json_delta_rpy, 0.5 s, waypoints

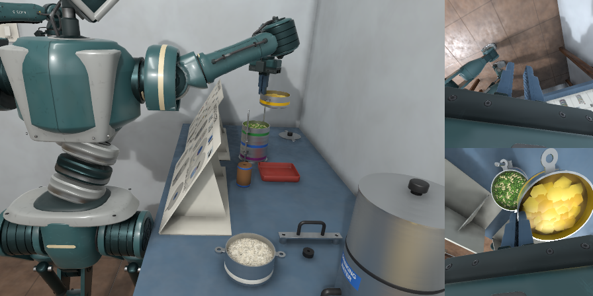R 403 -531 291, 0 0 -100, -59 -81 0, 2. L 451 231 320, -1 0 -100, 80 -59 -1, 18. Base. Camera -750 -326 521, 93 -5 -38, -4 -100 5

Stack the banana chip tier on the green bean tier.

{"right": {"position": {"x": 52.6, "y": 52.2, "z": -20.3}, "rotation": {"roll": 0.3, "pitch": 0.8, "yaw": -1.0}, "grip": 0.00}, "left": {"position": {"x": 0.2, "y": 0.4, "z": -0.3}}, "base": {"forward": 0.1, "left": 0.0, "turn_left": 0.0}}
